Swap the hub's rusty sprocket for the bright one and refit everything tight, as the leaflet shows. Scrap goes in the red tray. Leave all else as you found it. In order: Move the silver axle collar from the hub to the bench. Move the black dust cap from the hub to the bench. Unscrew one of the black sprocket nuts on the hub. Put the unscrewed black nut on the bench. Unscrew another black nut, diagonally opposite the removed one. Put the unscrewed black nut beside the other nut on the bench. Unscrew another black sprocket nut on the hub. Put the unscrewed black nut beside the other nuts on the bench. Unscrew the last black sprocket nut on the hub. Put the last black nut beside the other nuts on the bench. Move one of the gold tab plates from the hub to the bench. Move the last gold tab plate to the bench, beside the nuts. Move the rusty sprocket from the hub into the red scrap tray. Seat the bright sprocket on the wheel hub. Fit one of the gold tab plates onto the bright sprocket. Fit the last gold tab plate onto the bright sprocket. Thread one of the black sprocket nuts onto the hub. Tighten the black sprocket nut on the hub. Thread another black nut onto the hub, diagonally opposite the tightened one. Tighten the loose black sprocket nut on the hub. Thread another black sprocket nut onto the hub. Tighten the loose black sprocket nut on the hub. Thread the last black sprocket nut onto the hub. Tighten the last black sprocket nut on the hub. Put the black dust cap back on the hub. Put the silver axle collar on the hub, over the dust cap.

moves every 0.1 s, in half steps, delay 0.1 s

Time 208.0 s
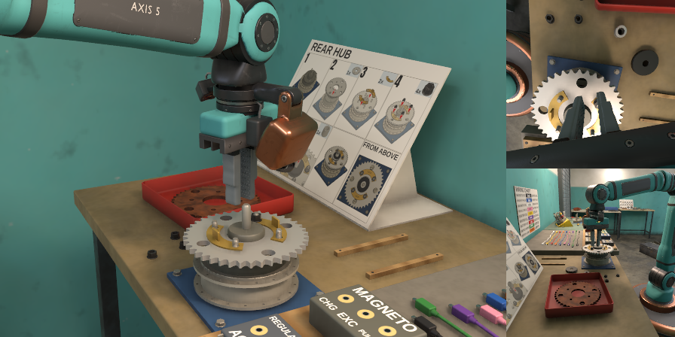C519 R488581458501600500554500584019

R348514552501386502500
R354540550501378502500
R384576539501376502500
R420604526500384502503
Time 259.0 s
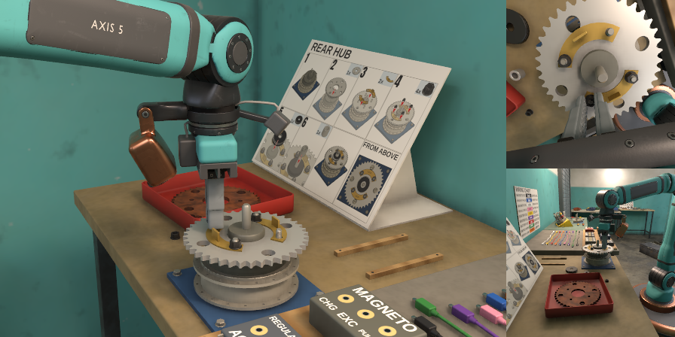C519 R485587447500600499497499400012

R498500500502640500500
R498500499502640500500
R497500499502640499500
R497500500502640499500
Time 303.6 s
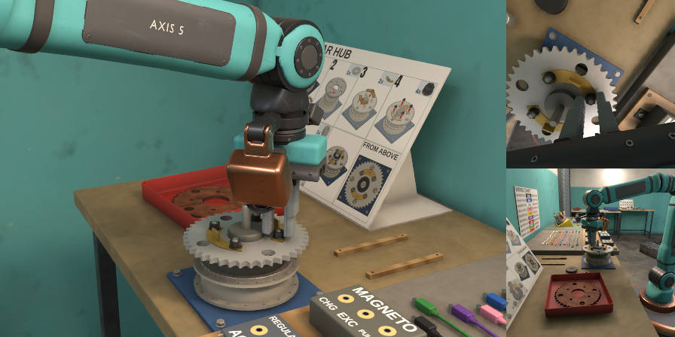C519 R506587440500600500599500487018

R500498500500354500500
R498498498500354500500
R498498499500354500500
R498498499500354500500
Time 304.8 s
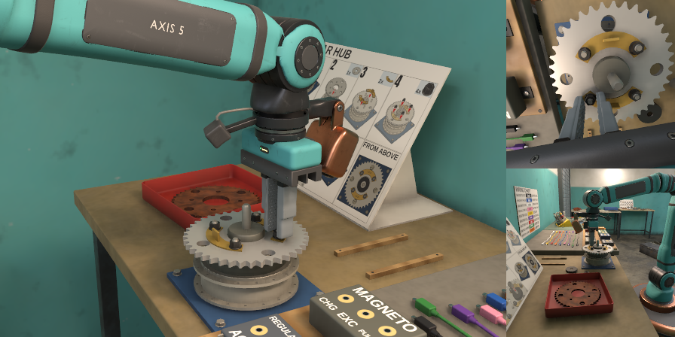C519 R506587440500600500428500569018

R498498497500354500500
R499500498500354500500
R500502498500362500500
R498502498500402500500
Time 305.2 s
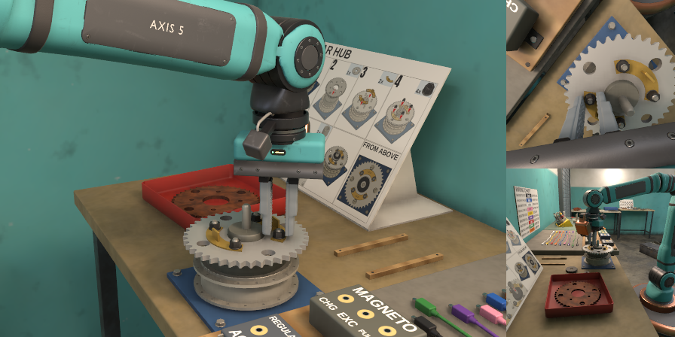C519 R506587440500600500400500492018

hold
R498500499500482500500
hold
hold
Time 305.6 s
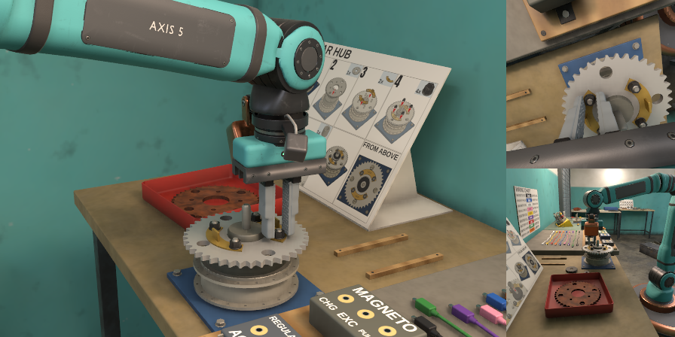C519 R506587440500600500408500460018

hold
R499498497500540500482
R499496497500578500500
R498496499500610500500
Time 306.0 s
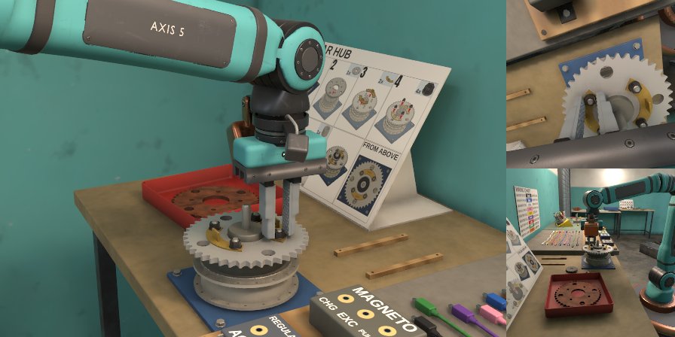C519 R506588440500600500405500469013

R498496500500620500500
R498496498500622500500
R498496498500622500500
R498496499500622500500
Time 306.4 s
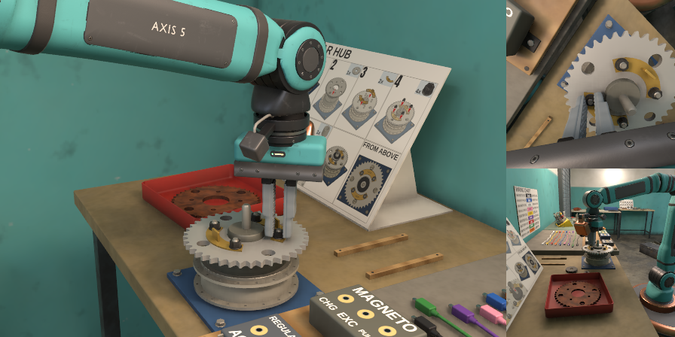C519 R506588440500600500404500528012

R497496499500622500500
R497496500500622500500
R499496499500622500500
R498496499500622500500
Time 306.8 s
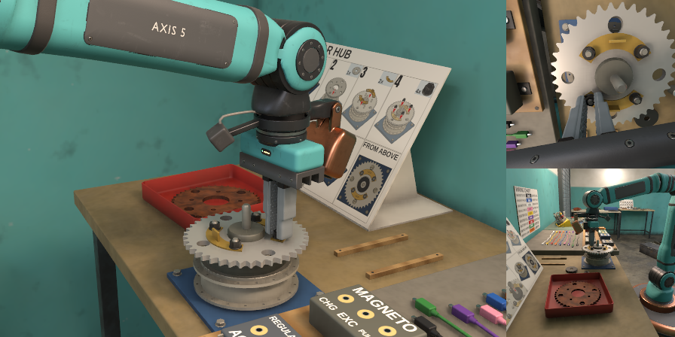C519 R506588440499600500452500588012

R498496499500618500500
R498496500500600500500
R498496498500578500500
R498496498500560500500
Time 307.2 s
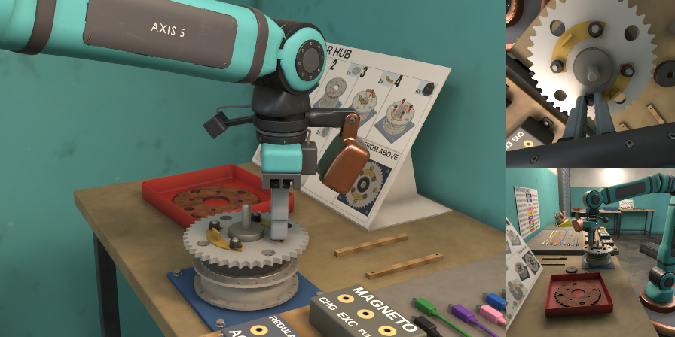C519 R506588440500600501514500599012

R498496498500552500500
R498496499500552500500
R497496499500552500500
R497496499500552500500
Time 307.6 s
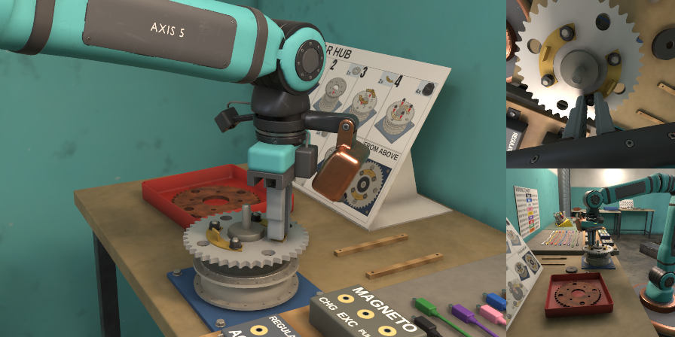C519 R506588440500600501545499589012

R497496499500550500500
R499496498500550500500
R499496498500550500500
R499496498500540500500
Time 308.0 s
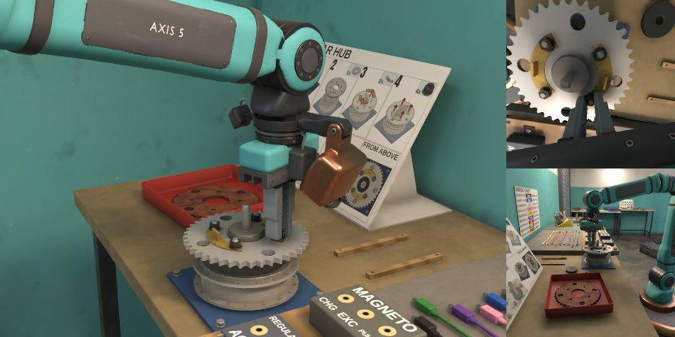C519 R506588440500600501568499573012

R499498499500492500500
hold
hold
hold
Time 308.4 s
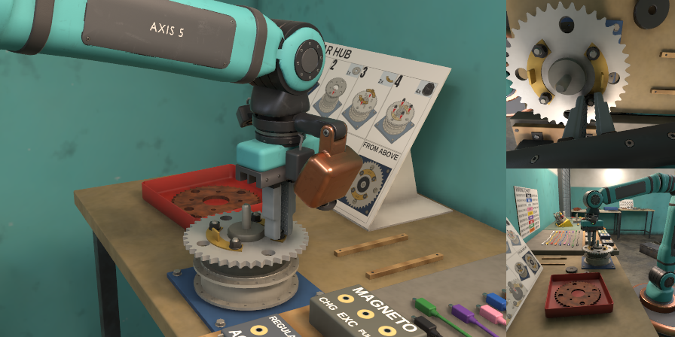C519 R506588440500600501570500572012

hold
R499498499500526500500
R499498499500550500510
R499498499500550500507
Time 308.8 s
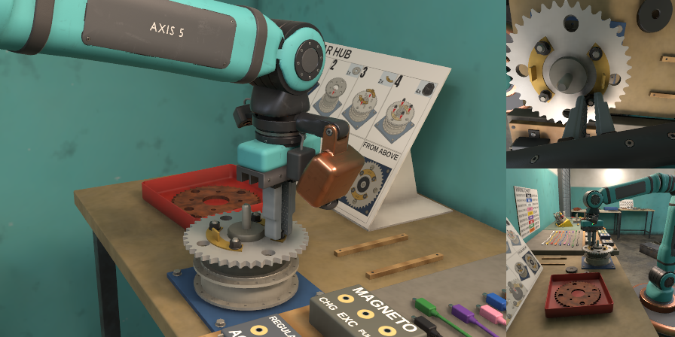C519 R506588440500600501573500568012

R498498499500532500500
hold
R498496499
R499482497500498500500
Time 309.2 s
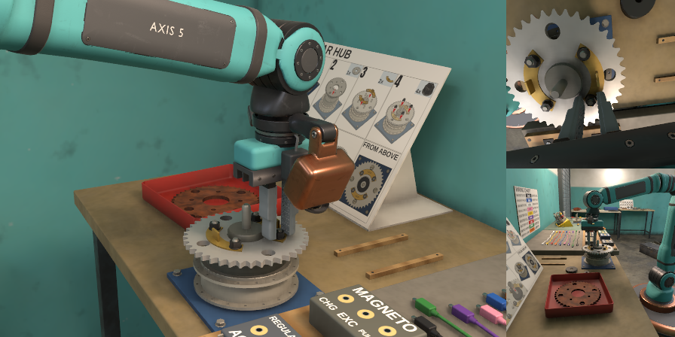C519 R506588440500600500585500553019

R499464502500490500516
R503438521500464500500
R507422548500434500530
R513434588500414500500
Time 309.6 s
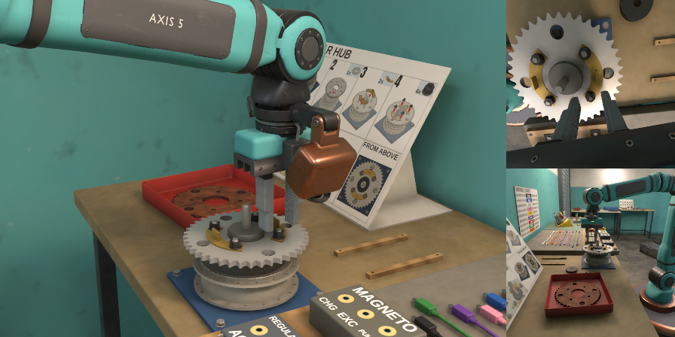C519 R506581442500600500578500562045

R518462621500406500513
R521494643500404500500
R522518648500400500510
R519550635500392500500
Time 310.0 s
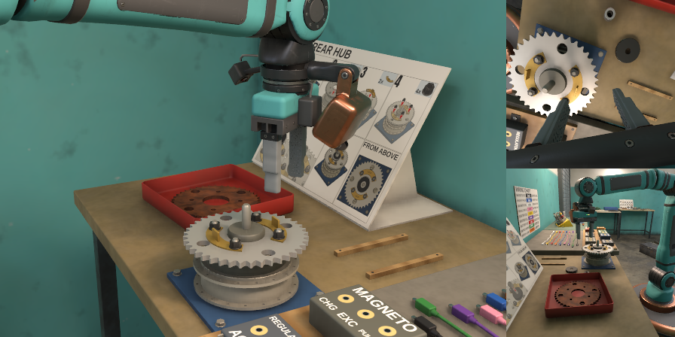C519 R509575461500600500536500593072

R515580612502386499500
R511608577502392500500
R505618546502404500500
R502604521502434500500
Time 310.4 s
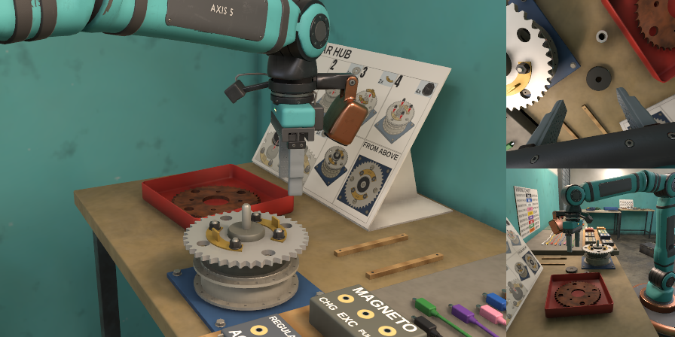C519 R512589479500600499474501597074

R500576506502462501500
R500542500
hold
hold
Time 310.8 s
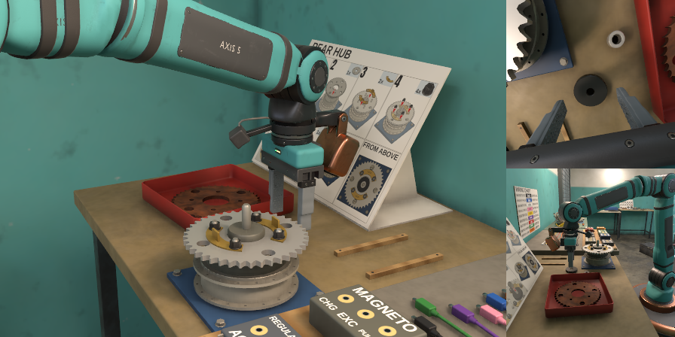C519 R512601481500600500453500588074

hold
hold
R499514497
R499530497
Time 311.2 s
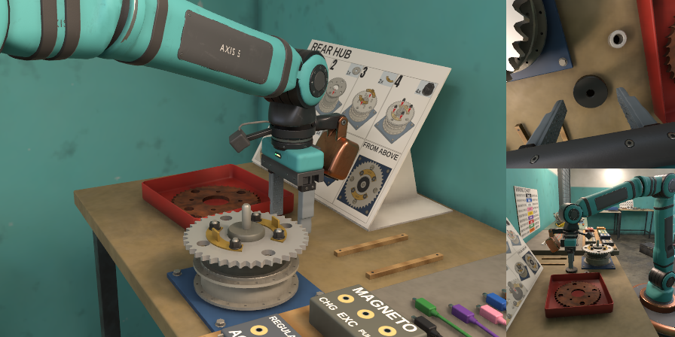C519 R512602481500600500453500588074

R498542499
R498542499
R499528497
R499514497
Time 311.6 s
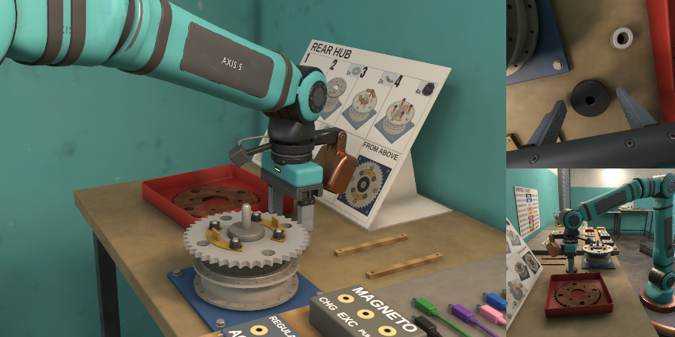C519 R512609481500600500453500588074

hold
hold
R499496497500500500460
R499498497500500500460
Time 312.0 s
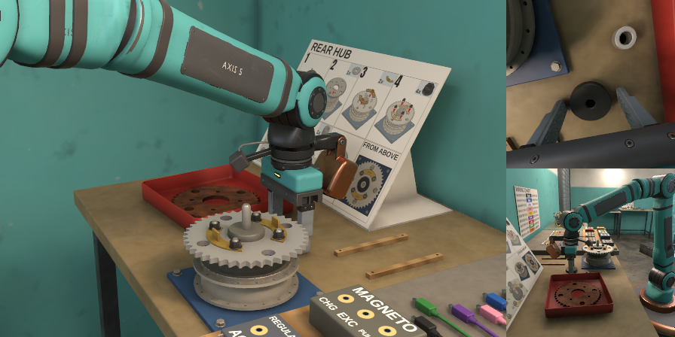C519 R512610481500600500453500588062

R499498497500500500460
R499498497500500500490
R499496497500500500490
R501496498500500500490
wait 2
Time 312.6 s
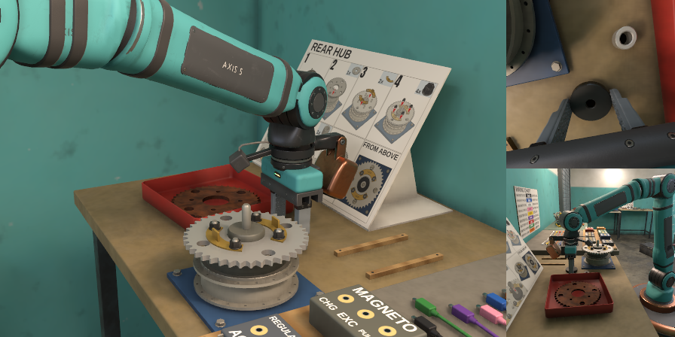C519 R512610481500600500453500588056

R498498499
hold
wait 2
R499482497
R499462497
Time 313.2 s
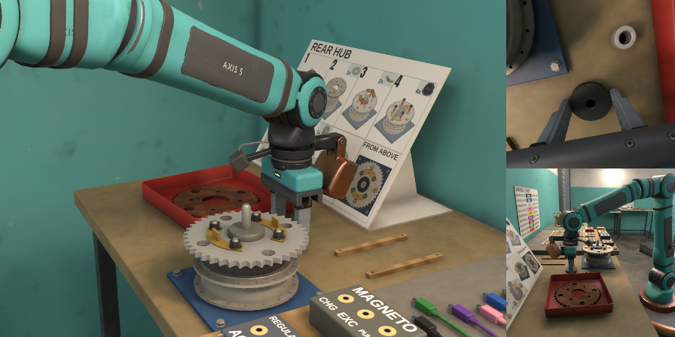C519 R512610481500600500453500588056

R499424497
R498392495
R494364486
R486356467
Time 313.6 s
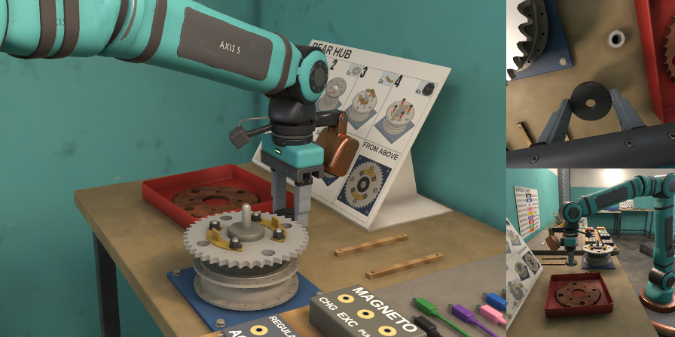C519 R512595481500600500453500588056

R472368437500502500500
R460392410
R447428383
R441460367
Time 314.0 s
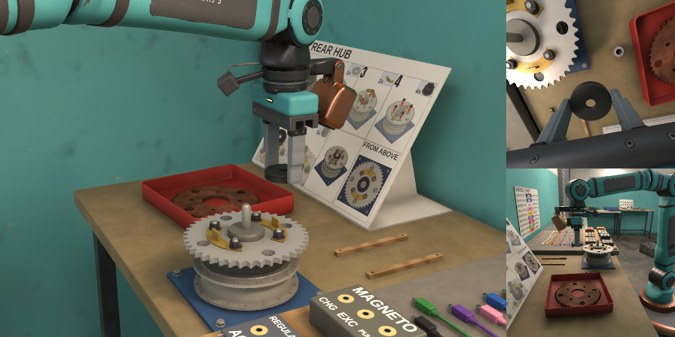C519 R507576468500600500454500589056

R438484364
R443494371
R455504400
R469510434
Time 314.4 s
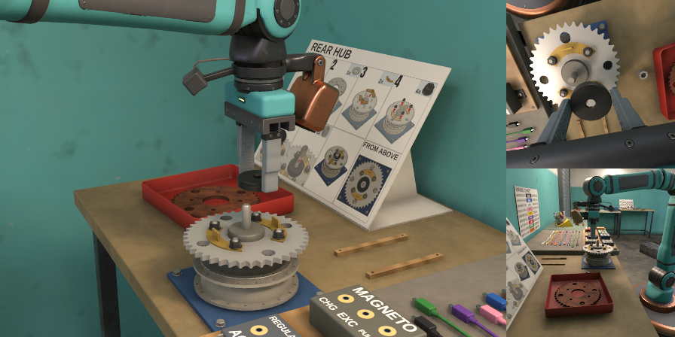C519 R497574447500600501454499589056

R484510467
hold
hold
hold
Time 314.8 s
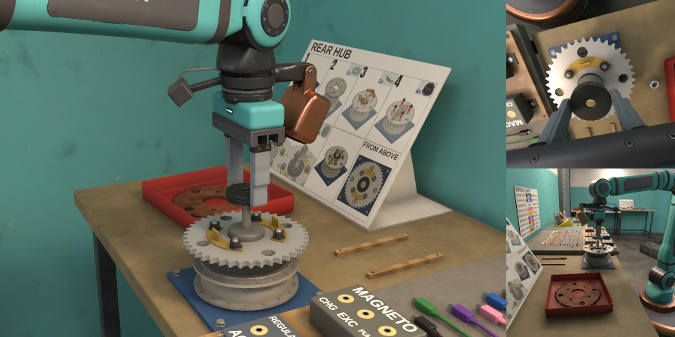C519 R495576443500600500454500589056

hold
R498506499
R499516497
R499532497
R499542497
R498548499
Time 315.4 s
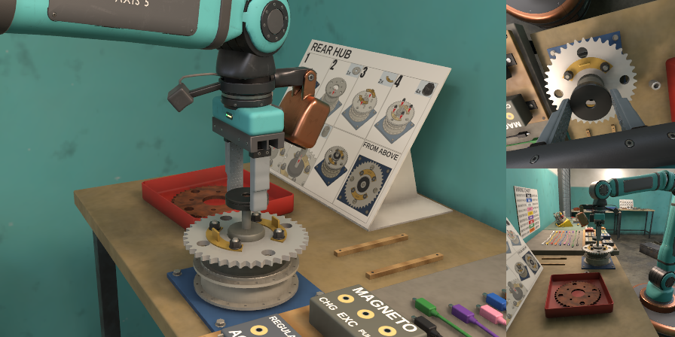C519 R495579443500600500454500589056

R498546499
R498542499
R498532499
R499524497
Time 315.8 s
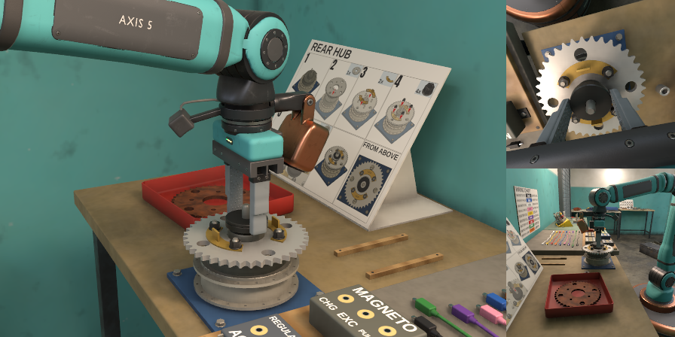C519 R495587443500600500454500589056

R499520497
hold
hold
R499502497
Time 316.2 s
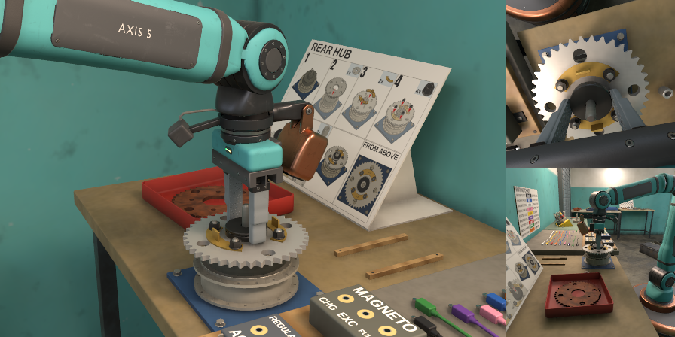C519 R495588443500600500454500589057

R499492497
R499490497
hold
hold
R499498497
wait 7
R499498497500500500514
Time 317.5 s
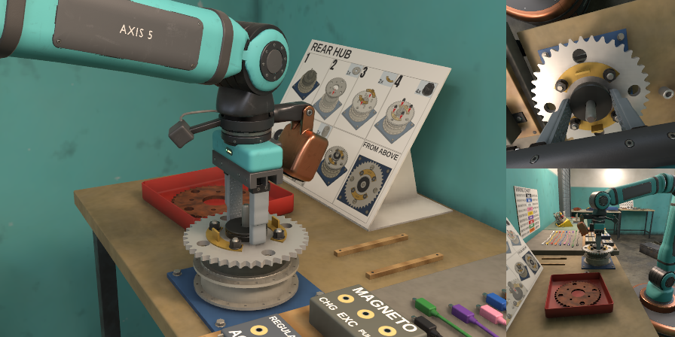C519 R495589443500600500454500589056

hold
hold
R498484499
R498464499
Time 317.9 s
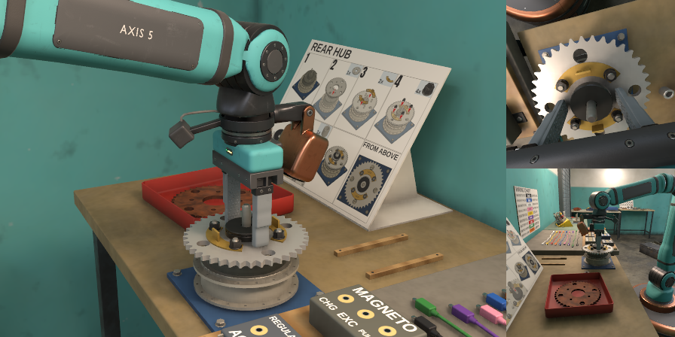C519 R495589443500600500454500589070

R499438502501498498500
R499422502501492498489
R496428534500468500500
R490452581500436500484
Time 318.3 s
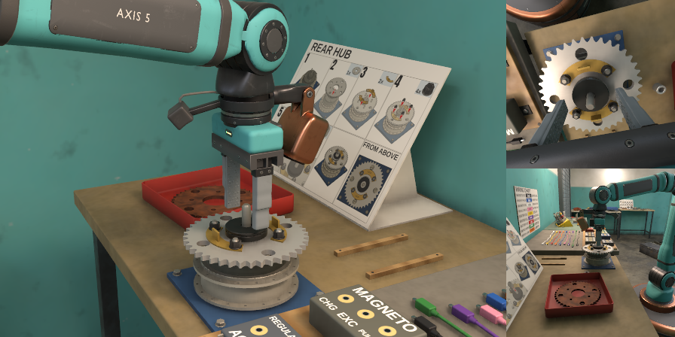C519 R495581444500600500452500588065

R486478629500406500500
R481498657500388500491
R480522657500376500500
R481550647500366500500
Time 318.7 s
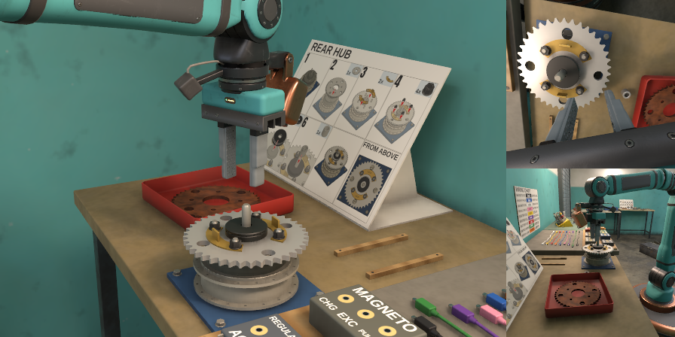C519 R493575464500600500414500552040

R485586616501362502500
R489618582501366502500
R492620544502390502500
R495600520502426500500
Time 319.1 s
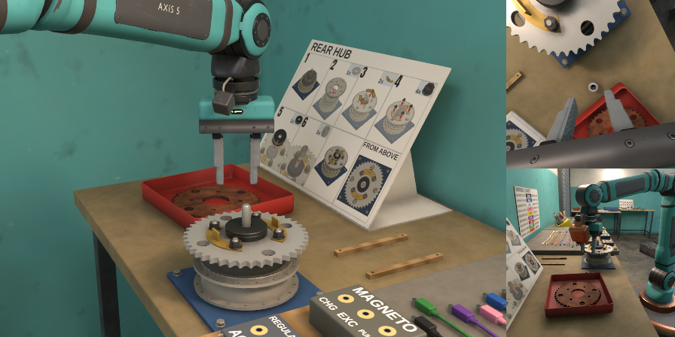C519 R491590483500600499403500478040

R499564504502460501500
hold
hold
hold
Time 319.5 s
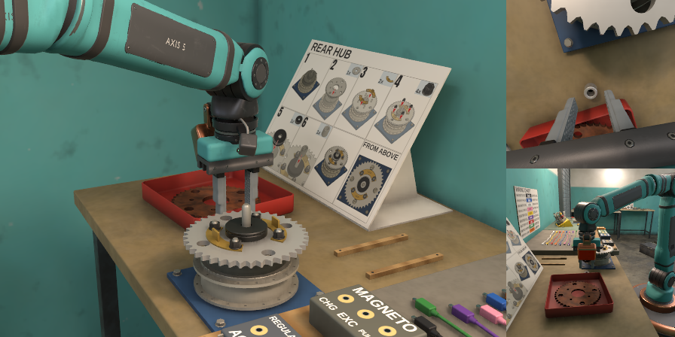C519 R491601485500600500411500454040

hold
R499514497
R499530497
R499544497
